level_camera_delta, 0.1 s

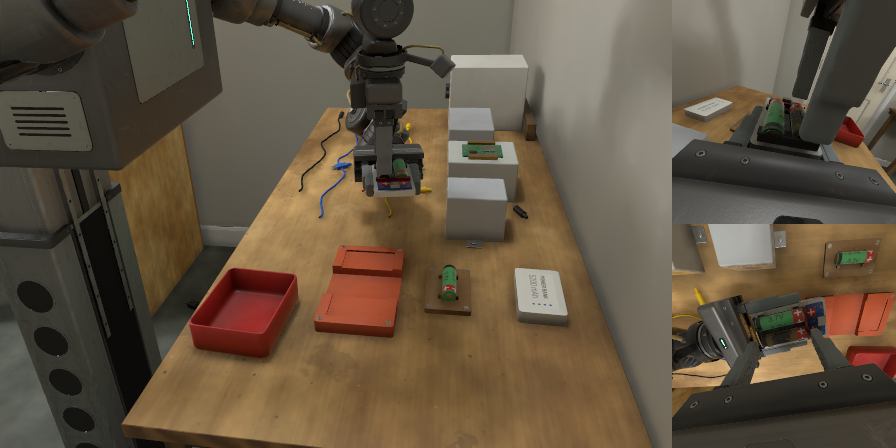R 56 313 798, 0 100 -1, -1 -1 -100, 72. L 69 355 776, 0 0 -100, -100 0 0, 58. Base. Camera 1308, -2 47 88, 100 4 0

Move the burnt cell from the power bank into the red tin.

R500508499500500500500 L500499500500500500490 B500500500
